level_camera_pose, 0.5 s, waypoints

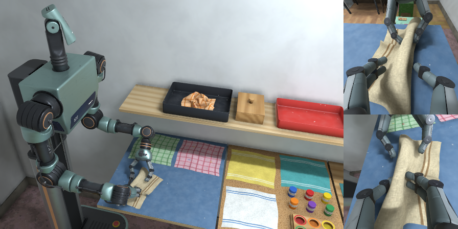R -175 1164 1039, 8 67 73, 96 14 -23, 21, tips 0 -20 146, 12 18 147, -12 19 146. L -139 1161 1118, -15 68 -72, -97 4 24, 57, tips 0 36 145, 12 -37 146, -12 -40 147. Base. Camera 1975, 1 56 83, 100 -2 0
R456791510508567573596514477021t500500500i500500500m500500500 L465790529485568428403504524057t500500500i500500500m500500500 B500500500

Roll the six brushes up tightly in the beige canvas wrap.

Rt500501499m500499500 L464791530480568430403496524043t500493500i500508500m500509500
